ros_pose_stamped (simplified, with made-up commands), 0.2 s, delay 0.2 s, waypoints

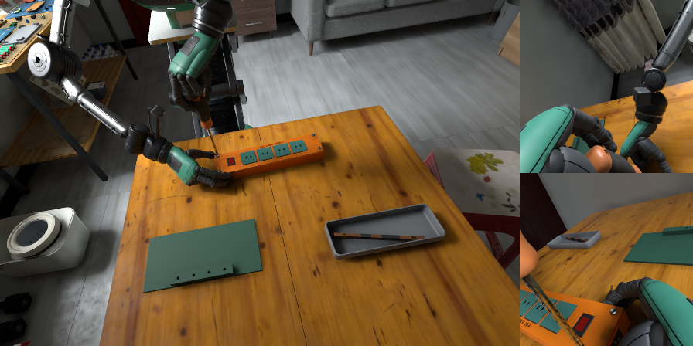R 475 31 705, -24 80 -55, 96 27 -1, 68, tips 15 7 125, 24 91 125, 6 90 125, -10 43 56, -22 42 51. L 447 24 901, 3 0 -100, -52 86 -1, 24, tips 15 -28 124, 23 -65 125, 6 -67 126, -10 -43 56, -21 -38 54. Base. Camera 969 127 1237, -64 1 -77, 13 99 -10
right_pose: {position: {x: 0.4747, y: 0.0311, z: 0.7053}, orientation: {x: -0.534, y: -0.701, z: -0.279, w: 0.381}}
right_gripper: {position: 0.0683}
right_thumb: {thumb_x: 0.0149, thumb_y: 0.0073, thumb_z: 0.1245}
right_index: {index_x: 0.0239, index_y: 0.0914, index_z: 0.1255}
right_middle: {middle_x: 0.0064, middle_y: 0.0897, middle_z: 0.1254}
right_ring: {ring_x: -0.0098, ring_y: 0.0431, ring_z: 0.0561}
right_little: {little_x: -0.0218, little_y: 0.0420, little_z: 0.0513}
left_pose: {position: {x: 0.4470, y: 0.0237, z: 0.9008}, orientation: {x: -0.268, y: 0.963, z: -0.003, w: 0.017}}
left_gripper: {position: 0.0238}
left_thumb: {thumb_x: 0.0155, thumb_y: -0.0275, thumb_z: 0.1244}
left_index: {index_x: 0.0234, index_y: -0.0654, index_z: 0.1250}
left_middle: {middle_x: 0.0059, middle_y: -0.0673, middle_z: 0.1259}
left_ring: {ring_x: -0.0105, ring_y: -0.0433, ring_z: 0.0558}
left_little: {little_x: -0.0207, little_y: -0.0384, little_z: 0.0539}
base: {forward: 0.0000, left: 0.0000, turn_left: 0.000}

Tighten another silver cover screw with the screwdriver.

right_pose: {position: {x: 0.4746, y: 0.0313, z: 0.7054}, orientation: {x: -0.532, y: -0.702, z: -0.278, w: 0.382}}
right_gripper: {position: 0.0543}
right_thumb: {thumb_x: 0.0169, thumb_y: 0.0363, thumb_z: 0.1205}
right_index: {index_x: 0.0228, index_y: 0.0756, index_z: 0.1253}
right_middle: {middle_x: 0.0064, middle_y: 0.0745, middle_z: 0.1232}
right_ring: {ring_x: -0.0100, ring_y: 0.0425, ring_z: 0.0557}
right_little: {little_x: -0.0210, little_y: 0.0410, little_z: 0.0521}
left_pose: {position: {x: 0.4503, y: 0.0214, z: 0.9013}, orientation: {x: -0.603, y: 0.797, z: 0.010, w: 0.024}}
left_gripper: {position: 0.0088}
left_thumb: {thumb_x: 0.0169, thumb_y: -0.0544, thumb_z: 0.1151}
left_index: {index_x: 0.0221, index_y: -0.0545, index_z: 0.1211}
left_middle: {middle_x: 0.0057, middle_y: -0.0522, middle_z: 0.1199}
left_ring: {ring_x: -0.0097, ring_y: -0.0425, ring_z: 0.0562}
left_little: {little_x: -0.0198, little_y: -0.0384, little_z: 0.0540}
base: {forward: -0.0002, left: -0.0003, turn_left: 0.000}
